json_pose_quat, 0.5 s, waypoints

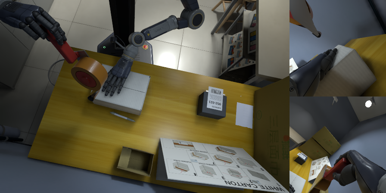R 492 -172 1185, 43 57 -70, 22 68 70, 16, tips 15 30 124, 23 61 125, 5 62 126, -11 43 56, -22 42 51. L 481 -42 806, 40 -23 -89, -77 44 -46, 28, tips 52 -105 74, 26 -144 97, 4 -154 102, -18 -145 97, -40 -123 85. Base. Camera 810 31 1645, -29 8 -95, 5 100 7
{"right": {"position": [0.492, -0.172, 1.185], "rotation": [0.165, 0.186, 0.903, 0.352], "gripper": 0.016, "thumb": [0.015, 0.030, 0.124], "index": [0.023, 0.061, 0.125], "middle": [0.005, 0.062, 0.126], "ring": [-0.011, 0.043, 0.056], "little": [-0.022, 0.042, 0.051]}, "left": {"position": [0.481, -0.042, 0.806], "rotation": [0.118, -0.487, 0.841, -0.206], "gripper": 0.028, "thumb": [0.052, -0.105, 0.074], "index": [0.026, -0.144, 0.097], "middle": [0.004, -0.154, 0.102], "ring": [-0.018, -0.145, 0.097], "little": [-0.040, -0.123, 0.085]}, "base": [0.000, 0.000, 0.000]}

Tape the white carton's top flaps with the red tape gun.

{"right": {"position": [0.493, -0.060, 1.175], "rotation": [0.166, 0.184, 0.901, 0.356], "gripper": 0.002, "thumb": [0.016, 0.061, 0.111], "index": [0.021, 0.044, 0.118], "middle": [0.005, 0.043, 0.116], "ring": [-0.011, 0.043, 0.055], "little": [-0.021, 0.041, 0.052]}, "left": {"position": [0.481, -0.040, 0.797], "rotation": [0.114, -0.488, 0.843, -0.195], "gripper": 0.026, "thumb": [0.052, -0.104, 0.074], "index": [0.027, -0.141, 0.099], "middle": [0.004, -0.149, 0.107], "ring": [-0.018, -0.142, 0.101]}}
